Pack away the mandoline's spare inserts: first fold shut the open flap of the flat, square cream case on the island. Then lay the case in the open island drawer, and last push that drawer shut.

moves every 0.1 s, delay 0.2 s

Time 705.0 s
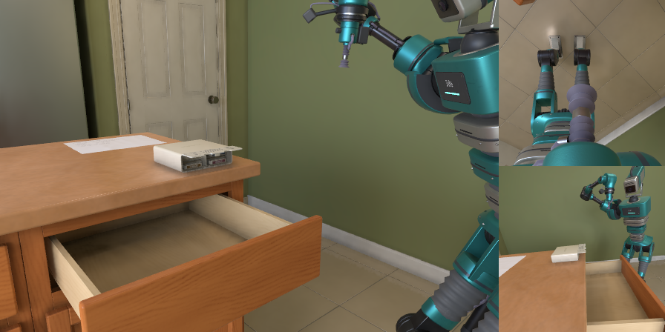C514 R555498473493600505486494599040e576462538

hold
R499504500e495508500
R499512500500500499500e486524501
R498519500e480538501
R499524500500500499500e479543500
R501527500e480543499
R501522500e485535499
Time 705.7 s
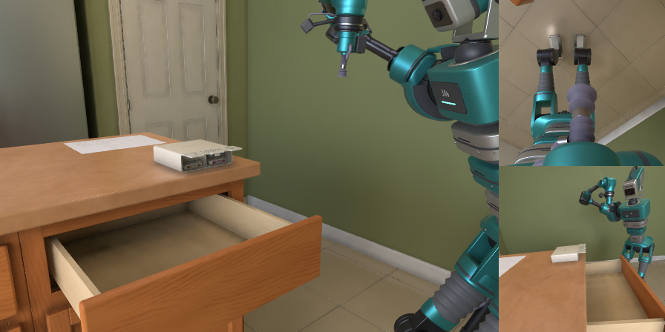C514 R554505473494600505486494599040e571472538

R500517500e489528498
R500516500e491526497
R501518500500500501500e489530497
R501516500e489529496
R501512500e491525495
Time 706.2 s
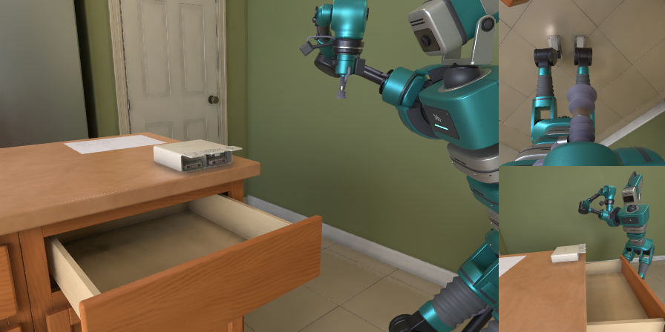C514 R554516473494600505486494599040e563491537

R501507500e492520494
R501501500500500501500e495510496
Re499501499
hold
hold
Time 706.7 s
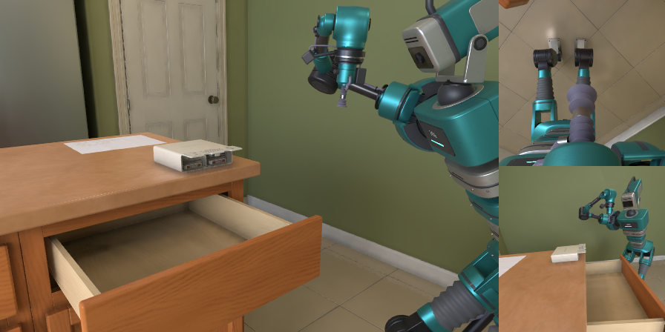C514 R555520473492600505486494599040e558503535

R491502500501503501500e503495502
R481503501501507502500e506490503
R473504502501511504500e508487503
R468505501501513505500e508484500
R464505501501514506500e505486497
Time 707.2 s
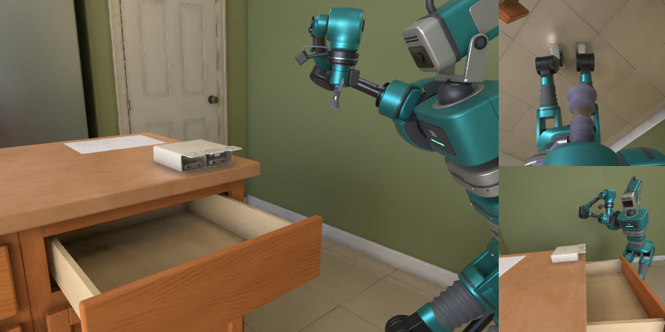C514 R548522473490599507496492600040e560499536

R460505502501515507500e500492493
R459506502501516507500
R459506502501516506500
R459506502501516506500
R459507502501516507500
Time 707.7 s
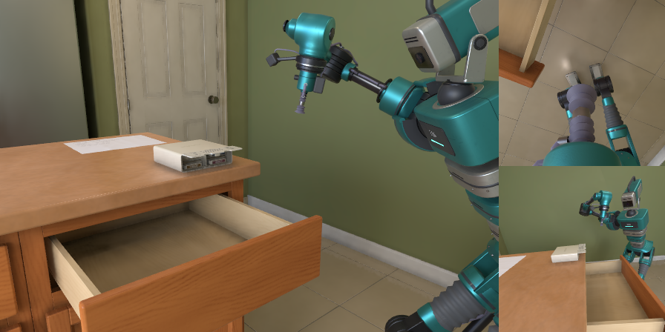C514 R528524474483598513522491597040e561495533

R460506502502516507500
R460506501502516507500
R461506501501516507500
R463506501501516507500
R468506501501516507500
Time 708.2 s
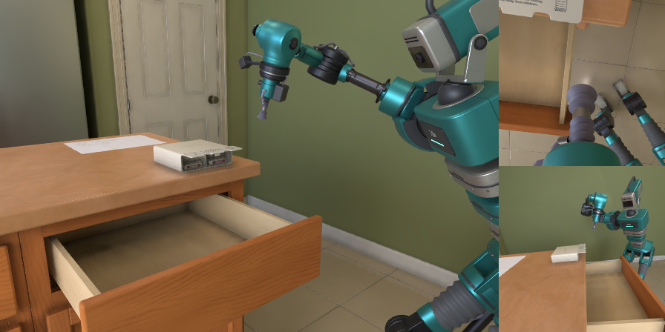C514 R506527475477595522552493585040e556496524

R471507500501514506500
R468510501501511505500
R464514501501509504500
R468514501501507503500
R477512500501506503500
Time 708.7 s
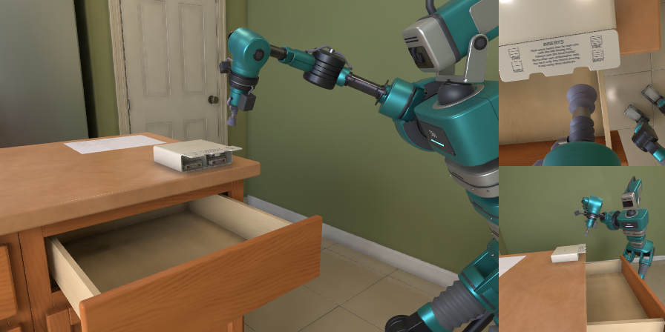C514 R488532476474592530572498569040e551499511

R488506500
R496503500
hold
R500500499
R500501499
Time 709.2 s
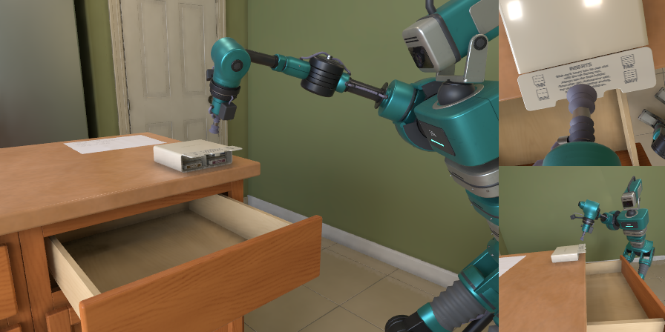C514 R479536477474591533577499564040e548503502

R500506500
R499513500
R499518500
R499520500
R499518500
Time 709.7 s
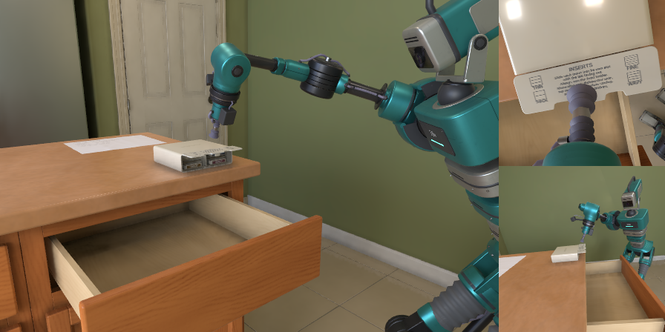C514 R479539476473591533577500564040e548505502

R500515500
R500515500501500501500
R500515500503500503500
R499513501504500503500
R499511502504500503500
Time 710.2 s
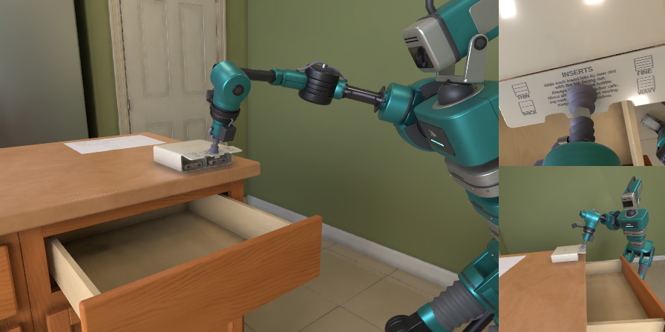C514 R479549476472590534577500564040e546509504

R498509502503500503500
R498507502503500503500
R497506503504500503500
R497506504504500503500
R497506504503500503500
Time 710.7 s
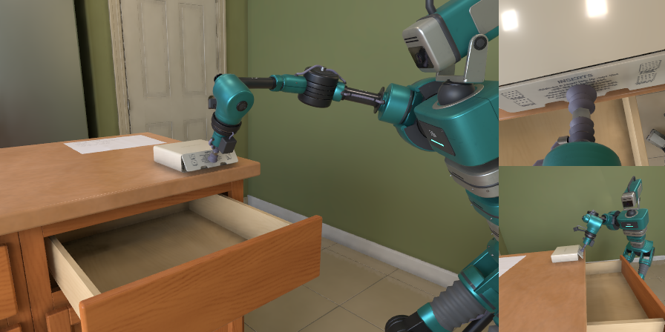C514 R478554478467586540577500564040e546511505

R497504504503500502500
R497502503
R498501503
hold
R499500501
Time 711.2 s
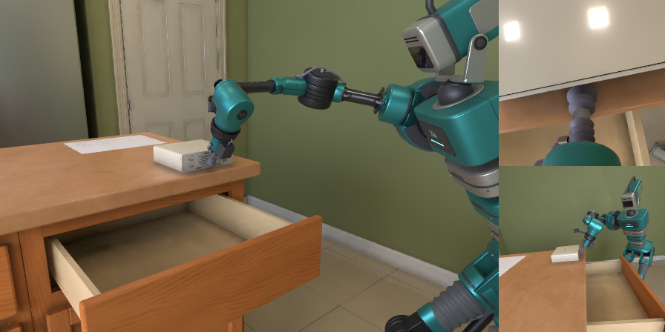C514 R476556479464582544577499564040e546511504

R499500500
hold
R501499500
R503492496498500499500
R505483494497500498500
R504474496496500497500
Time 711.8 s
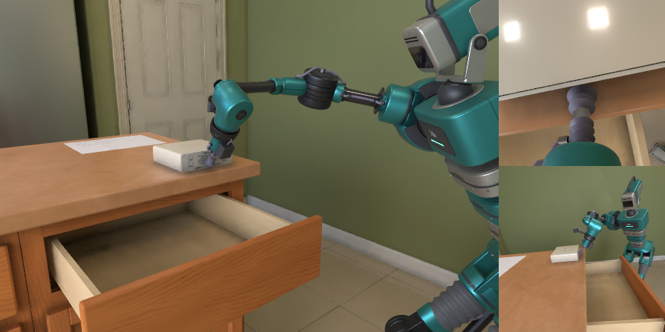C514 R476556480464582544577499564040e546511504

R500468500494499495500
R497471507493496495500
R495479513492493496500
R494488516492490498500
R494495516492488499500
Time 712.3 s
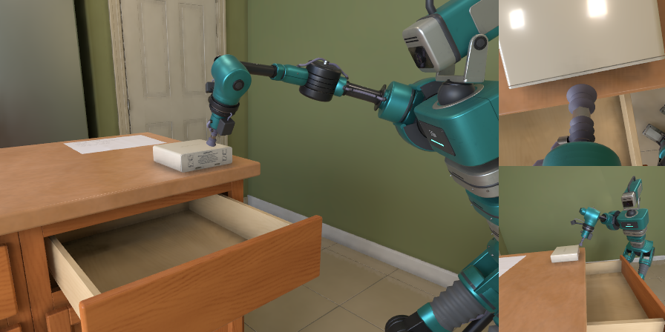C514 R477542479469588535575500566040e547506505

R494500517492486499500
R493502519492486499500
R494503518493487499500
R494502516493488499500
R495502513494491500500
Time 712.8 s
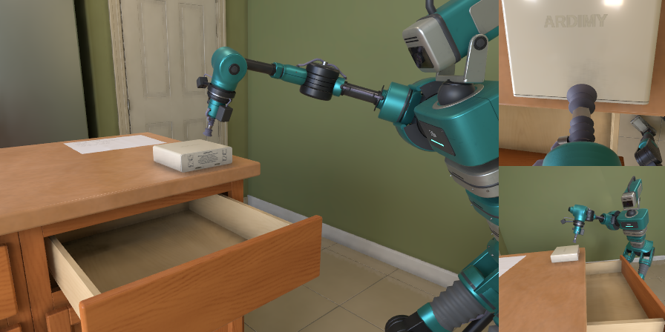C514 R474540489466593514558509581040e549508517

R496502511496493500500
hold
R500500502499499500500
hold
hold
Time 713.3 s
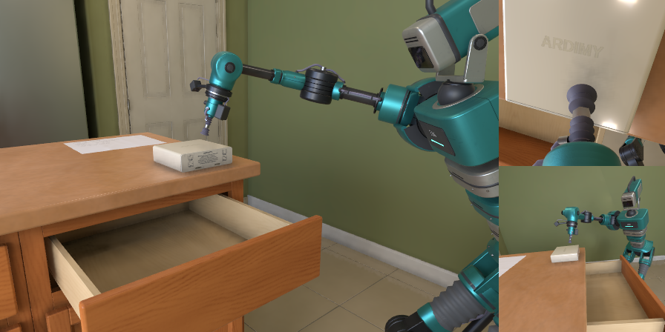C514 R471540495466594500545516588040e550511522

R499505501500500496500
R498509502500501492500
R498512503500502490500
R498512503500502489460
R498510503500501491500
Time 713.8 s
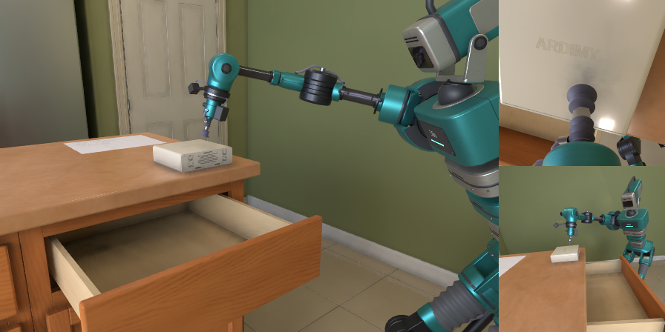C514 R471542496472596499546514588040e549512519

R499509501500501494500
R500509501
R500508500501500499500
R500505501
hold
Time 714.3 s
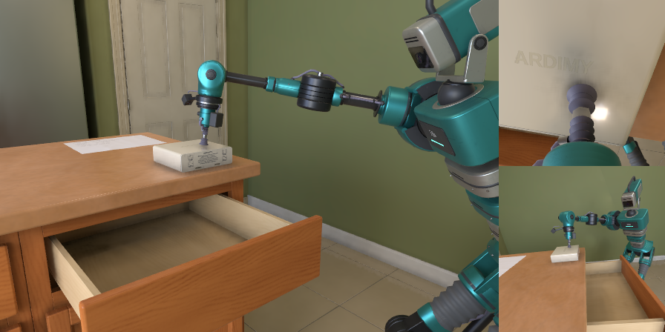C514 R470548497485599500550508586000e545515506

hold
R502496500
R505489499
R511483495
R518483489
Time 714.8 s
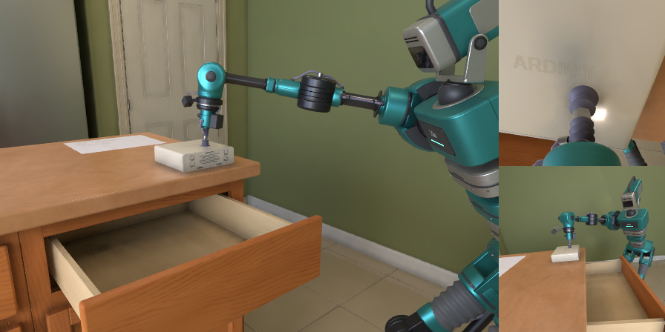C514 R471548497487599500550506587000e545515507

R520488487
R518492488
R511496492
hold
hold
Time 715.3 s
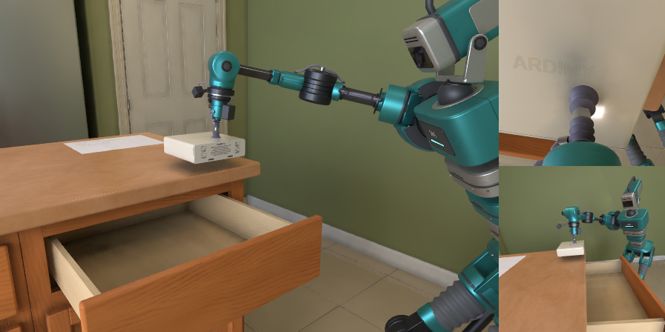C514 R479542492486599501550507587000e549511519

hold
R502499490
R505499480
R508498471
R510498464
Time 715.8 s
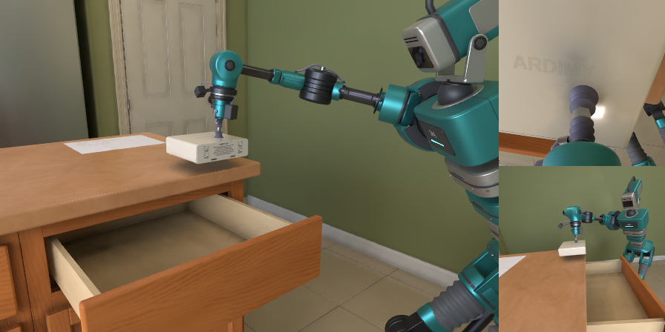C514 R481542490486599500550507586000e549511519

R511498458
R512498454
R513498452e497493474
R514499452
R513503453
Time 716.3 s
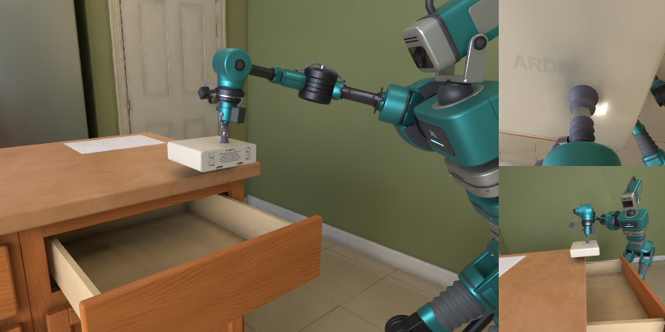C514 R486542469486599501550507587000e547510510

R512510455
R510522463
R507534473
R504543486
R502547495
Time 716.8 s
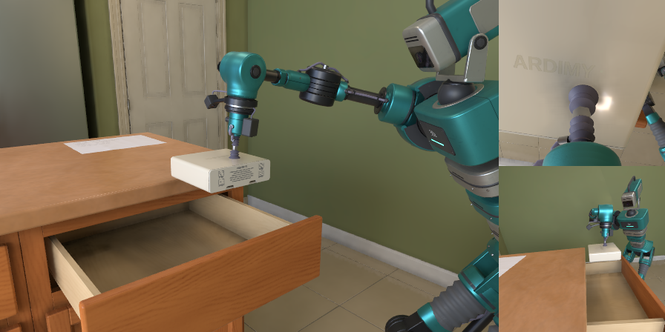C514 R493549443486599500550507587000e545513494

R500548500
R500548500
R501545500
R501542500
R500534500
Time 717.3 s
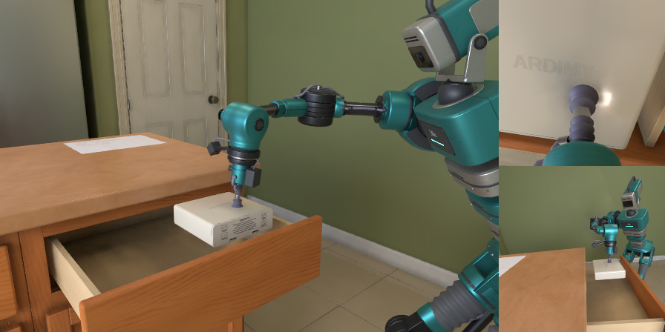C514 R494573440486599500550507587000e544524495

R500526500
R500518500
R500512500
R500508500
R500506500
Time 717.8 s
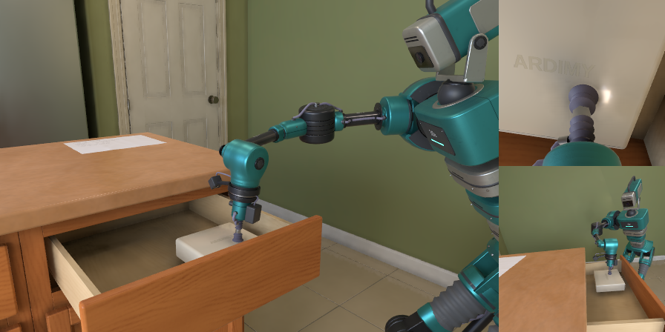C514 R494591440486599500550507587000e544534493

R500503500
hold
hold
R500502500500500501530
R501500500
R501493500
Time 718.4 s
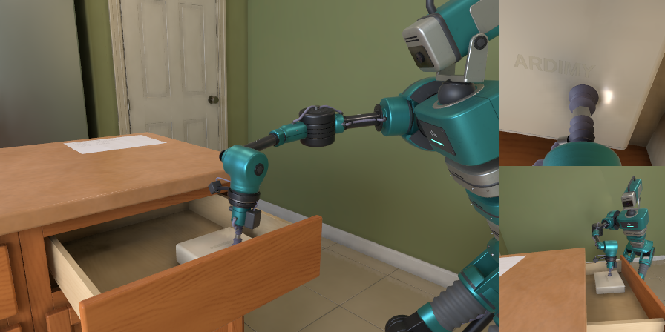C514 R494593440486599500550507587000e545535493

R501484499499500503500
R502475498499500505500
R503468497500500505500
R504461494500500506500
R507459490499500507500
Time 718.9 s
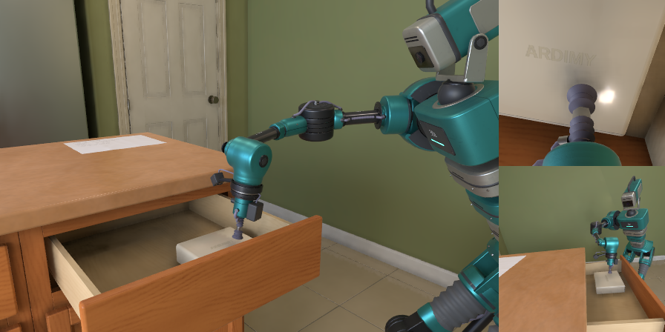C514 R494587440482598499549510587040e544531496

R515466480499500508500
R523477470499500508500
R527489464499500507500
R528497463499500507500
R529502462500500507500
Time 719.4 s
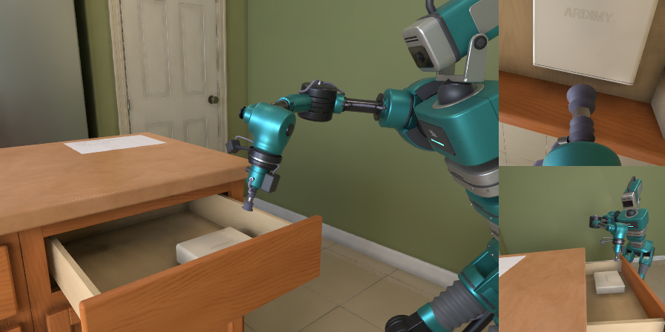C514 R501568431468595498547518586040e544519496

R528506463500499507500
R520518473499499506500
R511529486499500505500
R504530495499500504500
R500524500499500503500e500507497
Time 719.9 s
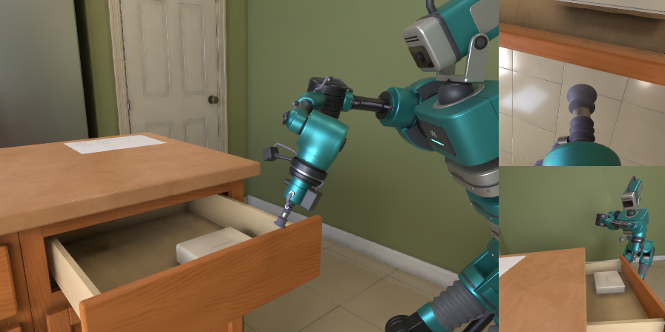C514 R516571412456590497544524586040e546517482

R499513502e500502499
R500504501e500500500
Re500500499
hold
R499500501
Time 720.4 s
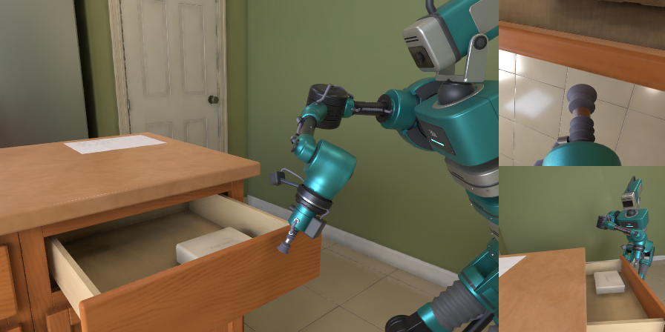C514 R516582411452588496543527586040e547521480

R495500506
R490500511501500501500
R487500515502501502500
R485500518504502503500
R479501525506503505500
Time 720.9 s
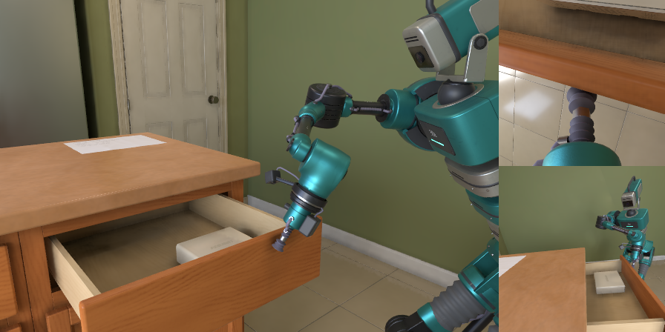C514 R514582414452587496543527586040e546521482

R473501530507504507500
R471501533509506509500
R470502535510507510500
R471502534511507510500
R471501534511507511500
